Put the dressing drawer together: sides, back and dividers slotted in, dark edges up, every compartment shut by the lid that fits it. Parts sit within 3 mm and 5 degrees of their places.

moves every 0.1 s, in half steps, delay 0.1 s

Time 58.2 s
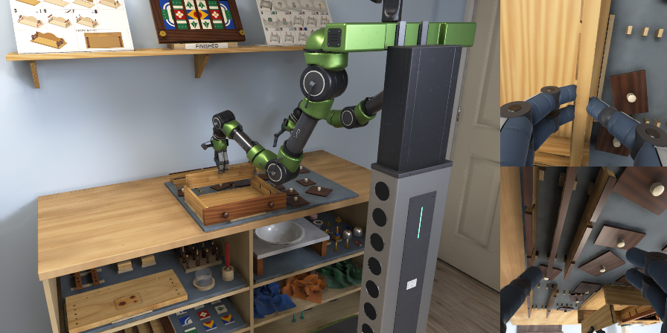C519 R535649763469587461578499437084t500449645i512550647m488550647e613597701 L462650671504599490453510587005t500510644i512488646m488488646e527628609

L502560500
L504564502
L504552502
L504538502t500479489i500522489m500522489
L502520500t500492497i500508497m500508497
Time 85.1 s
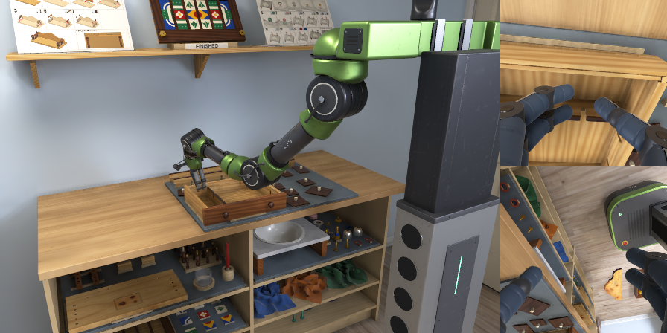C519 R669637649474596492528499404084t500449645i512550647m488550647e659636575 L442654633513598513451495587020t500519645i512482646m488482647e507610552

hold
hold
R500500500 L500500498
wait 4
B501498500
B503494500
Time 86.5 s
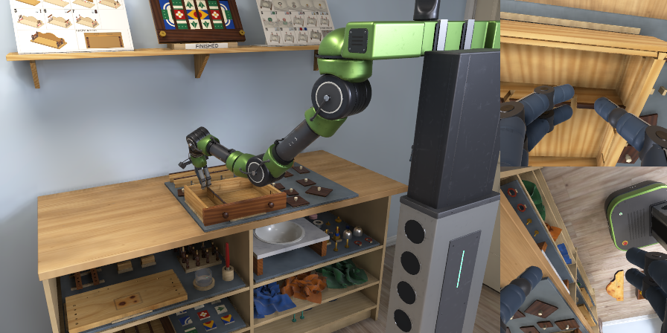C519 R675637660474596492528499404084t500449645i512550647m488550647e666636587 L449655644513598513451495587020t500519645i512482646m488482647e514610563

B523455500
B526450501
B528446501
B530442501
B532439501
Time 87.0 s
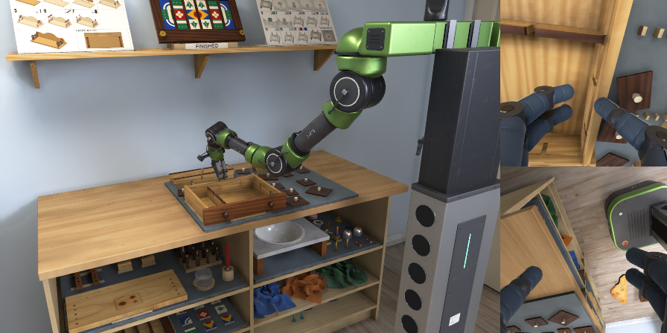C519 R692637685474596492528499404084t500449645i512550647m488550647e683636612 L465655669513598513451495587020t500519645i512482646m488482647e530610588

B534436501
B534435500
B534434500
B534435501
B534435501
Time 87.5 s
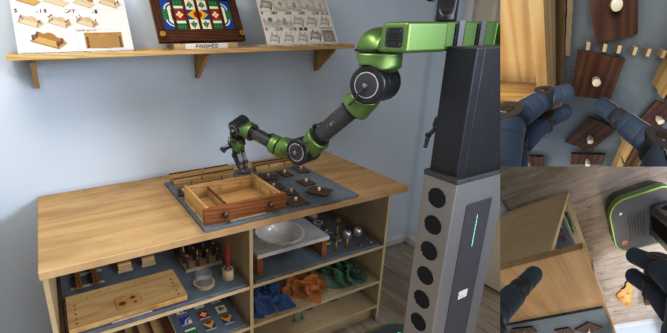C519 R713637718474596491529499404084t500449645i512550647m488550647e704636644 L486655701513598513451495587020t500519645i512482646m488482647e551610620

B533437501
B532440501
B530443501
B528446500
B526451500
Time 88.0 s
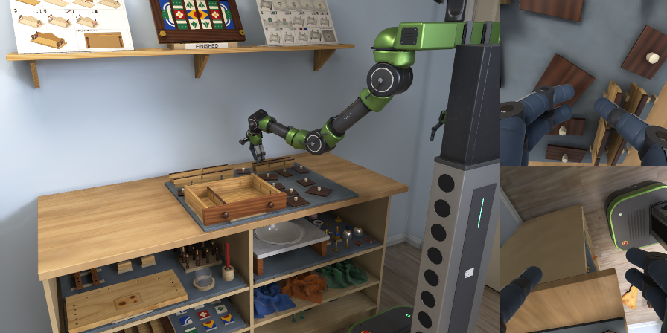C519 R733637750474596491529499404084t500449645i512550647m488550647e723636674 L507655732513598513451495587020t500519645i512482646m488482647e570610649

B523456501
B520462501
B516468500
B513475500
B510481500
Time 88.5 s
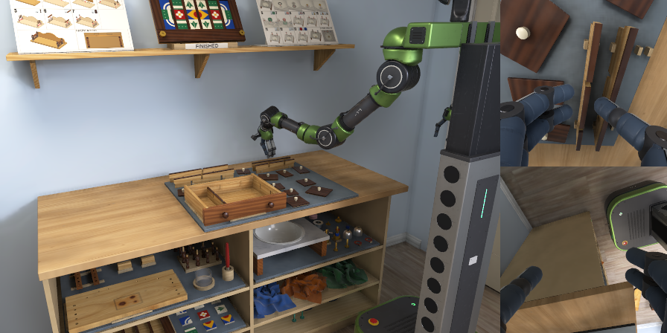C519 R744637766474596491529499404084t500449645i512550647m488550647e734636691 L517655748513598513450495587020t500519645i512482646m488482647e582610667

B507488500
hold
hold
hold
hold
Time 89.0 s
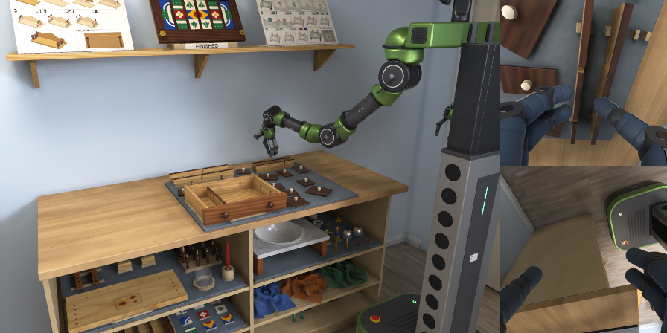C519 R745637768474596491529499404084t500449645i512550647m488550647e736636694 L518654750513598513450495587020t500519645i512482646m488482647e584610670

hold
hold
L514504506
L524510509500502500500
L534514513500504500500
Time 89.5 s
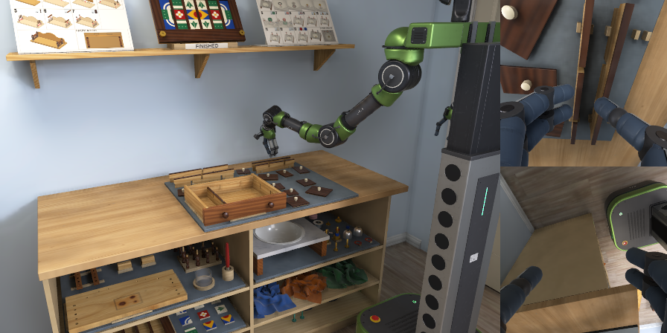C519 R745637769474596491529499404084t500449645i512550647m488550647e736636695 L520655751513598513451495587020t500519645i512482646m488482647e585611670

L534518513
L526534509
L516552505t500497500i500503500m500504500
L506562502t500496500i500504500m500505500
L502560498
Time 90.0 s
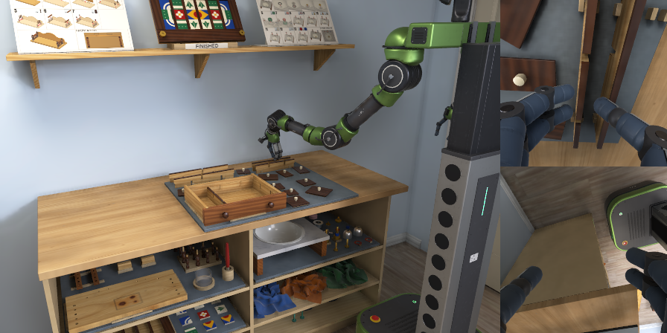C519 R745637769474596491529499404084t500449645i512550647m488550647e736636695 L525665753513598513452495588015t500517645i512485646m488485647e587612670

L500542498t500496500i500504500m500505500
Lt500496500i500504500m500505500
Li500504500m500505500
Lt500496500i500504500m500505500
Lt500498501i500504501m500501500
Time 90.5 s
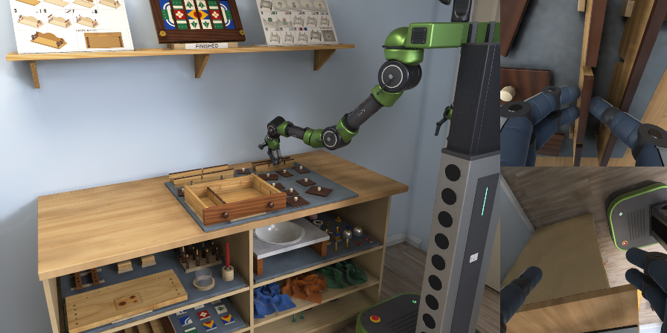C519 R745637769474596491529499404084t500449645i512550647m488550647e736636695 L524669753513598513452495588006t500513645i512489646m488490647e587613670

L502494498t500501500i500504500
L502470498t500494497i500504498m500506497
L504446498500502500500t500481490i500513493m500516493
L510440498500504500500t500470482i500521488m500524488
L524452497500506500500t500469480i500524486m500526486
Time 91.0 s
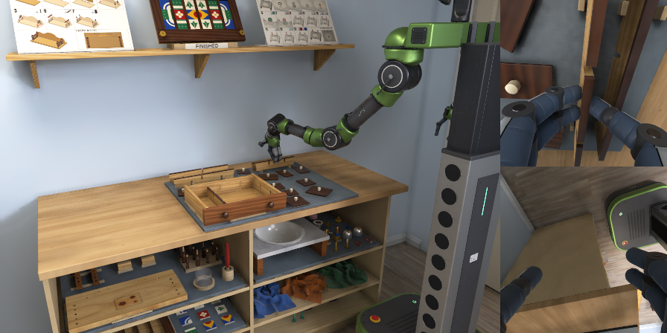C519 R745637769474596491529499404084t500449645i512550647m488550647e736636695 L525661753513598513453495588002t500510644i512491646m488491646e588613670

L556470498498514500500t500471482
L588480497498522500500t500472483i500525486m500527485
L616484498498532498500t500473483
L632486498498536498500
L638488498496538498500
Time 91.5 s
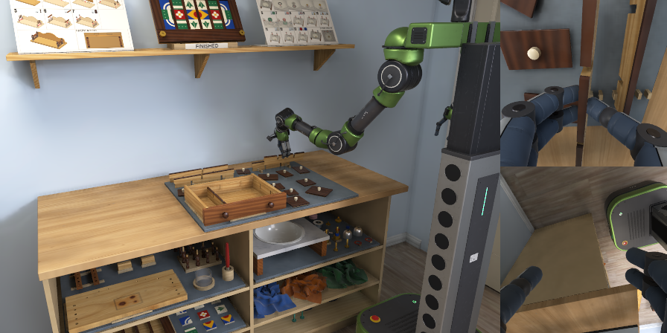C519 R745637769474596491529499404084t500449645i512550647m488550647e736636695 L542658753515598509467496594001t500509643i512491646m488491646e596619667

L640490497496538498500
L640490497496538498500
L640490497496538498500
L640490497496538498500
L642490497496538498500
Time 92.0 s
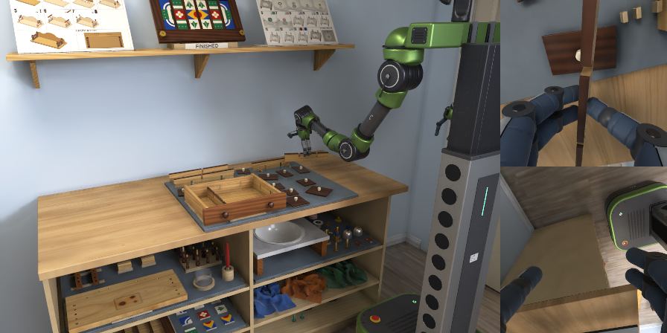C519 R745637769474596491529499404084t500449645i512550647m488550647e736636695 L571656753516599502493499600001t500509643i512491646m488491646e608625664

L640488497498538498500
L640488497498538498500
L640488497496538498500
L640490497496538500500
L640490497496538500500
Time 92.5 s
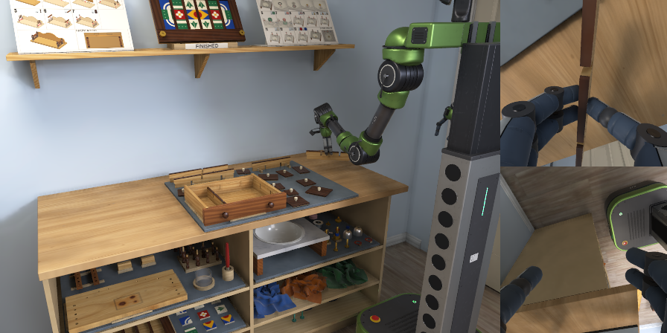C519 R745637769474596491529499404084t500449645i512550647m488550647e736636695 L600654753516599495520501598001t500509643i512491646m488491646e618628663

L640490495498538500500
L640488495498538500500t500473484i500525485
L640488495496538500500
L640490495496538500500
L640490497496536500500
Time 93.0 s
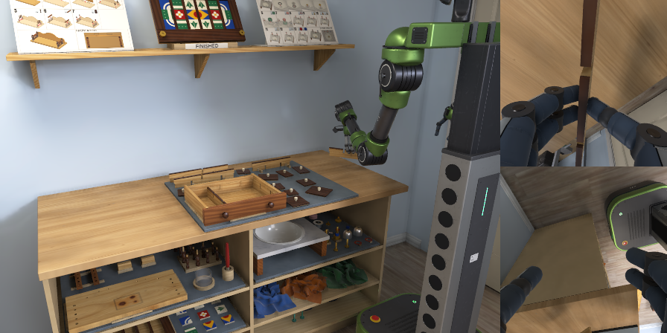C519 R745637769474596491529499404084t500449645i512550647m488550647e736636695 L628652752513599489546504589001t500509643i512491646m488491646e626629664

L640490497498536500500
L640488497498538500500
L640488495498538500500
L640488495498538500500
L640490495498536500500
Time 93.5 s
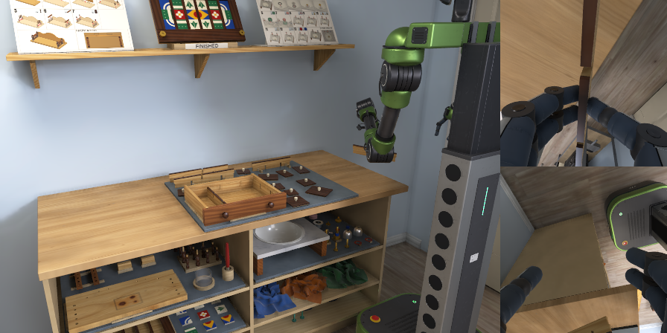C519 R745637769474596491529499404084t500449645i512550647m488550647e736636695 L657650752508598484568506573001t500509643i512491646m488491646e636627668

L638490496498536500500
L632492496498536502500
L626494496498534502500t500474485i500526485
L616498496498532502500
L602502495498526500500
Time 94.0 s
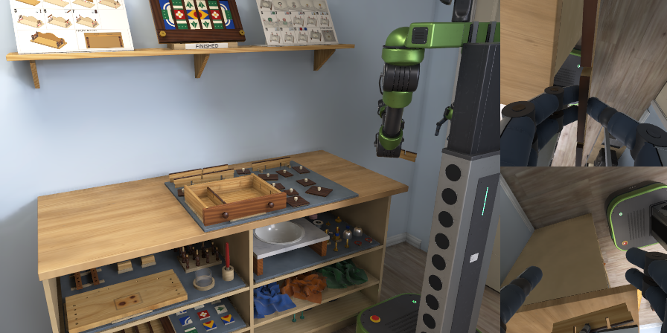C519 R745637769474596491529499404084t500449645i512550647m488550647e736636695 L684649752502598481584509554001t500509643i512491646m488491646e646623674

L570500496500518500500
hold
L512498498
hold
L500498498500500498500
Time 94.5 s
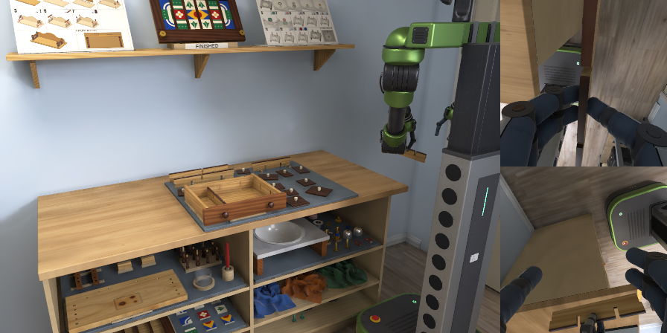C519 R745637769474596491529499404084t500449645i512550647m488550647e736636695 L693649751500598481588509547001t500509643i512491646m488491646e651620676

hold
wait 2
L498500496
hold
B500503500
B500508500
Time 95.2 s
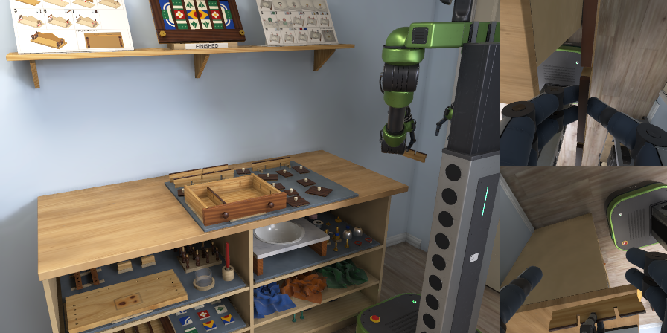C519 R745637769474596491529499404084t500449645i512550647m488550647e736636694 L693650751501598480588509547001t500509643i512491646m488491646e650621676

B501514500
B501519500
Lt500475486i500526484m500528484 B501524500
B501530499
B502535499
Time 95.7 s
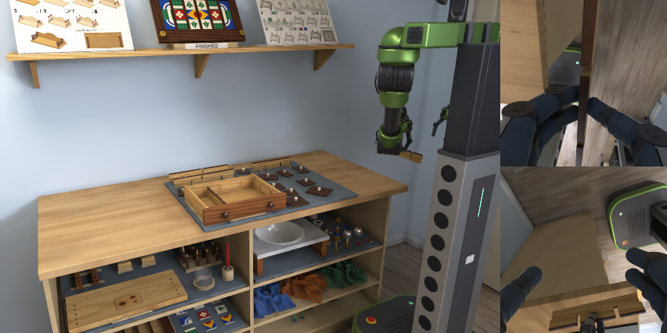C519 R735637764474596491529499404084t500449645i512550647m488550647e726636689 L683650746501598480588509547001t500510643i512491646m488492646e640621671

B502540499
B503544500
B503549500
B503553500
B503557499
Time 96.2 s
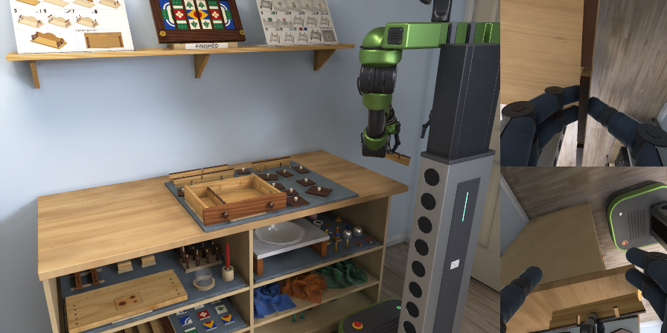C519 R717637754474596491529499404084t500449645i512550647m488550647e705636679 L665650737501598480588509547001t500510643i512491646m488492646e619621661

B503560499
B503564499
B503567499
B504570499
B504572499
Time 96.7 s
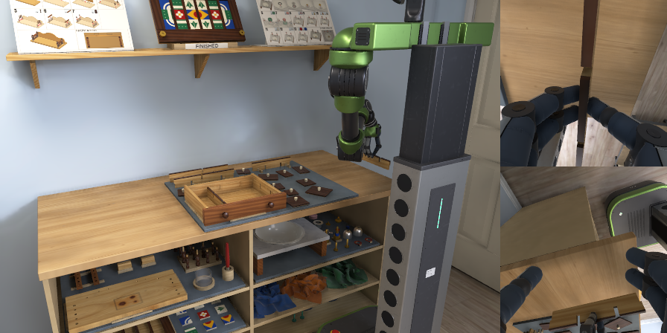C519 R684637738474596491528499404084t500449645i512550647m488550647e675636664 L632650721501598480588509547001t500510643i512491646m488492646e589621646

B504574499
B504575499
B504576499
B504576499
B504577499
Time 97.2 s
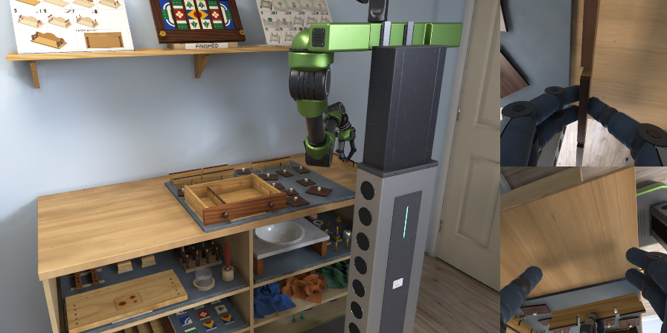C519 R653637722474596492528499404084t500449645i512550647m488550647e639636646 L600650705501598480588509546001t500510643i512491646m488492646e553621629

B504577499
B504577499
B504575500
B504574500
B504572499
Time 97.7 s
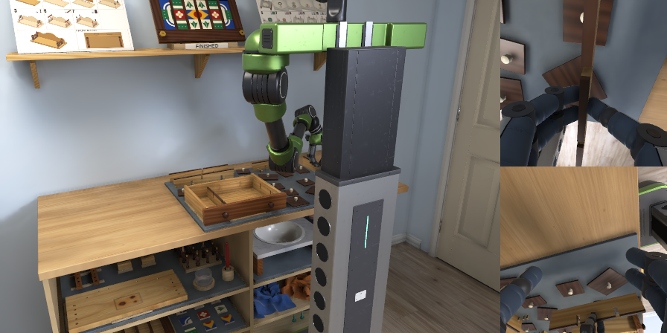C519 R617637704474596492528499404084t500449645i512550647m488550647e603636629 L564650687501598480588509546001t500510643i512491646m488492646e518621611

B504570499
B503567499
B503565499
B503561499
B503558499
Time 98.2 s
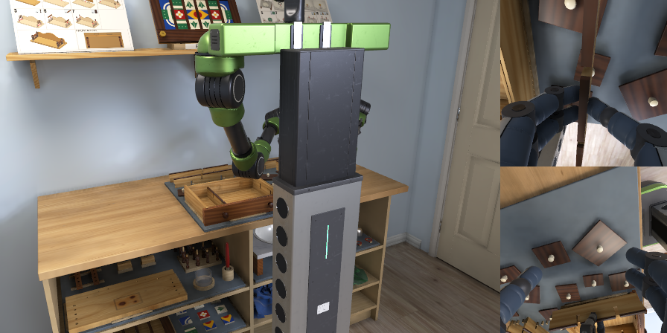C519 R582637687474596492527499404084t500449645i512550647m488550647e572636613 L530650670501598480588509546001t500510643i512491646m488492646e486621596

L500498498 B503554499
B503550499
B503545500
Lt500475487i500527483m500528483 B502540500
B502535500
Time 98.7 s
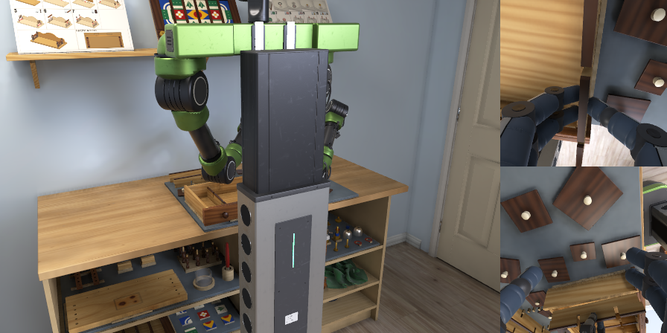C519 R559637676474596492527499404084t500449645i512550647m488550647e549636602 L507650660501598480588509546001t500510644i512491646m488492646e463620585

B501530500
B501525500
B501520499
B501514499
B501509500
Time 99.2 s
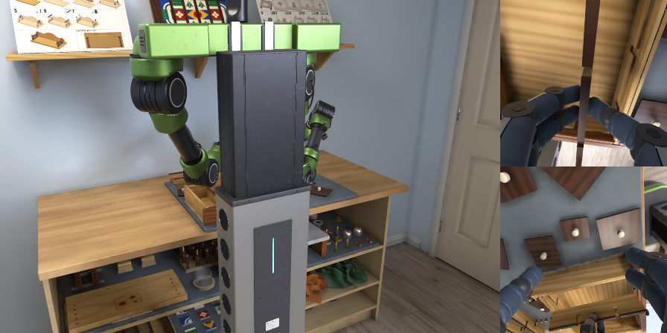C519 R549637671474596492527499404084t500449645i512550647m488550647e538636597 L497649654501598480589509546001t500510644i512492646m488492646e452620580

hold
hold
hold
hold
hold
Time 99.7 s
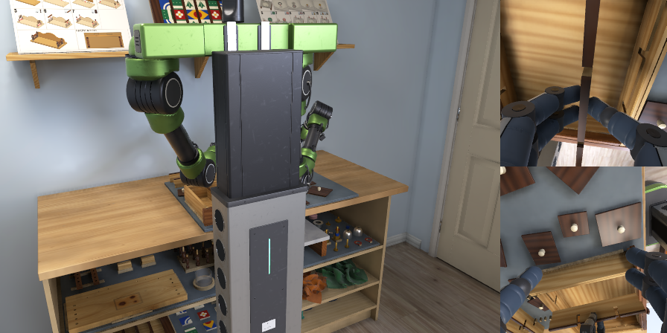C519 R548637671473596492527499404084t500449645i512550647m488550647e537636596 L496650654500598480589509546001t500510644i512492646m488492646e451620580

hold
hold
hold
hold
L500512496496500498500
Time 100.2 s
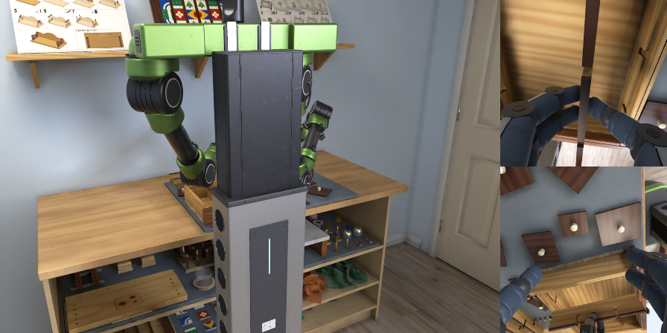C519 R548637670473596492527499404084t500449645i512550647m488550647e537636596 L495650654501598480589509546001t500510644i512492646m488492646e451621580

L498524496492502496500
L496532496492502496500
L498532496
L500528496
L500526496
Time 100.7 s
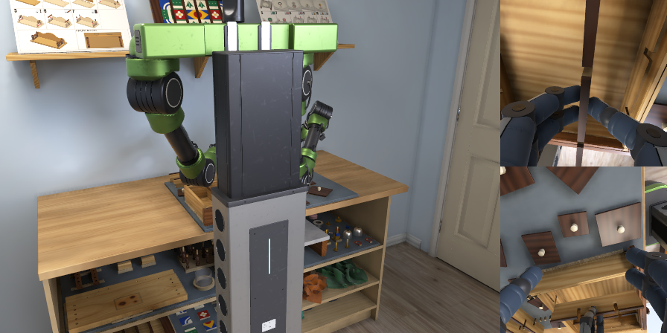C519 R548637670474596492527499404084t500449645i512550647m488550647e537636596 L495655654502597476589509545001t500510644i512492646m488492646e451621580

L498518498
L498512500
L498508500
L498510498502500502500
L500512496504500502500
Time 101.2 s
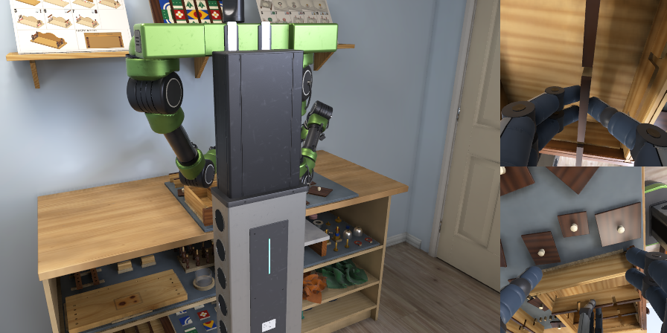C519 R548637670473596492527499404084t500449645i512550647m488550647e537636596 L495658654502597476589509544001t500510644i512492646m488492646e450621579

L500514494
L502514494504500502500
L500514496
L500514496
L498512498
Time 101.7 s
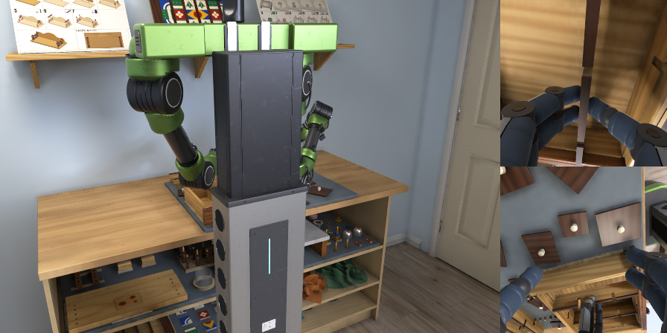C519 R548637670473596492527499404084t500449645i512550647m488550647e537636596 L495662653501598478589509545001t500510644i512492645m488492646e450622578

L500508498
hold
hold
hold
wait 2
L498498496
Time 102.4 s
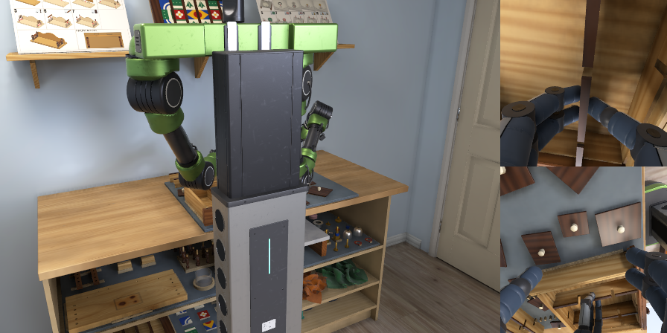C519 R548637670473596492527499404084t500449645i512550647m488550647e537636596 L495663653501598479589509545001t500510644i512492645m488492646e450622577

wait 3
R490496500500488498500t500508500i500493500m500493500 L498510496
R482494505502474498500t500512500i500489500m500489500 L498520496500500498500
R472492509502462496500t500512500i500489500m500489500 L496526496
R468494511504456496500t500512500i500489500m500489500 L496524496t500481491i500521488m500522488
R466496511506454498500t500512500i500488500m500488500 Lt500493498i500507497m500508497
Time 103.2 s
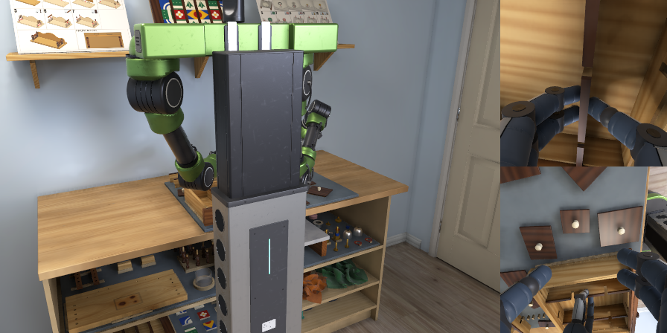C519 R544636672478597488546500411057t500463646i512537647m488537647e538635600 L495667653501598478589509545002t500511644i512492646m488492646e450623577

R464500511510454498500t500512500i500488500m500488500 Lt500501500i500499500m500499500
R464500511516454499500t500512500i500487500m500487500 Lt500502500i500498500m500498500
R462504513518454499500t500512500i500487500m500487500 L500500496t500503500i500497500m500497500
R462504513520454499500t500504499i500496499m500496499 Lt500503500i500496500m500496500
R460504513522454499500t500515495i500488496m500488496 L500492498t500504500i500495500m500494500
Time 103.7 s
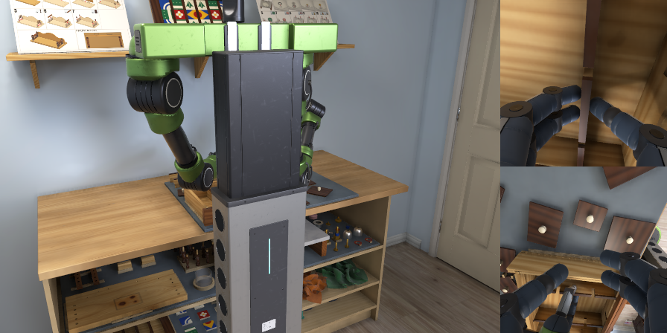C519 R537637675482598491570507429027t500478646i512522647m488522647e537635602 L495668653501598478589509545009t500515645i512489646m488489647e450623576

R460504513524454499500t500503499i500497499m500497499 L500460500502496498500t500513500i500487500m500486500
R458504513524456499500t500514496i500488497m500488497 L498428498504494496500t500520501i500480501m500479500
R458506513524456499500t500496503i500501502m500501502 L488418486502490496500t500526501i500474501m500474500
R458504511524456501500t500505499i500496499m500496499 L471432471496486496500t500527500i500472500m500472500
R458506511526456501500t500493503i500504502m500504502 L444456454490480496500t500518500i500479500
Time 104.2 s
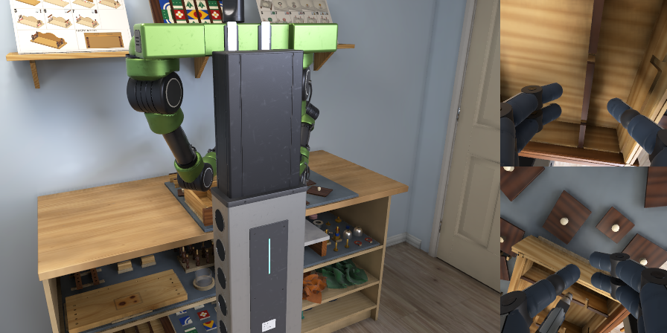C519 R529638679484599502589516457013t500485644i512515645m488515645e535635601 L493657652504598479587507549062t500541646i512463647m488462647e449624576

R458504513526458501500 L422472443486474496500
R458506513528458499500 L402484431486468496500
R458504513528458499500 L390488426488462494500
R458506513530458497500 L383492418490458494500
R458506513530460497500 L383496410494458492500
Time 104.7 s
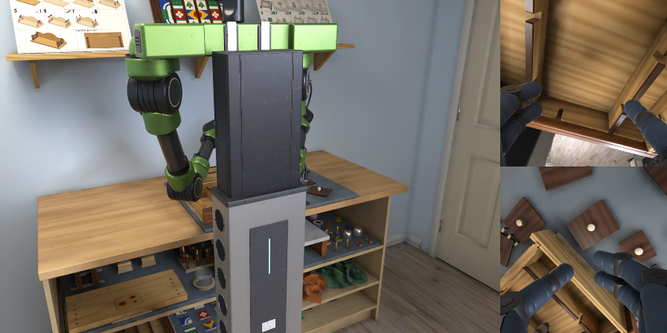C519 R521640682482597516597520489019t500481646i512518647m488518647e534636600 L474652639514595473574508567083t500550646i512450647m488451647e439631563

R458506513532460495500 L389498404496458494500
R458506513532462495500 L391500400498458494500
R458506513532462493500 L393498397500456494500
R460506513532462491500 L391496400502454494500
R462504513534464489500 L391494402500454496500
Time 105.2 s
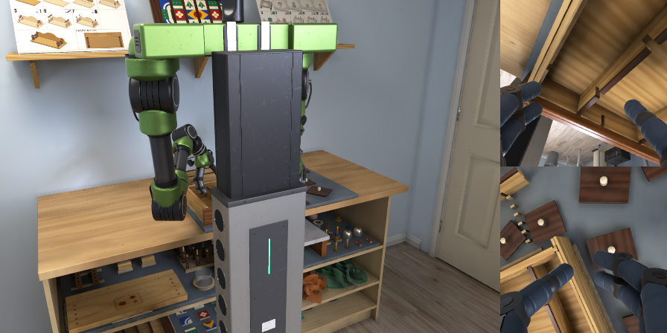C519 R512641686479593532597515520019t500481646i512518647m488518647e532636598 L452652619527594479550505587083t500550646i512450647m488451647e432637539

R462504511534464489500 L389494404500454498500
R464504511534464487500 L389494404498452498500
R466506511532466485500 L387494404496452498500
R468506509533466481500 L387494406494452498500
R470504509533468481500 L387494406494452498500
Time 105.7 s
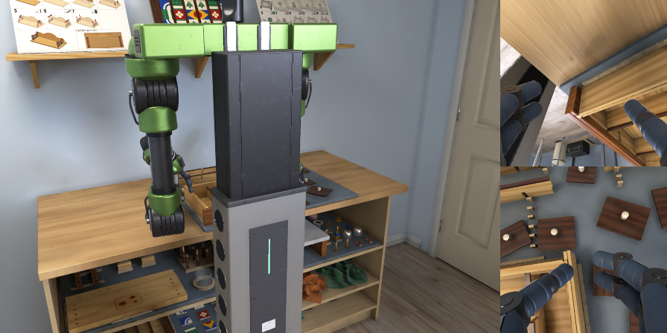C519 R504643689478585549588495548019t500481646i512518647m488518647e530636596 L427650598535593489515506599083t500550646i512450647m488451647e437637519

R472504509533468479500 L387494406494452498500
R474504509531468479500 L387494406494452498500
R474504507531468477500 L387494408494452498500
R476504507531468475500 L387494408494452496500
R478504507531470473500 L385494408496452496500
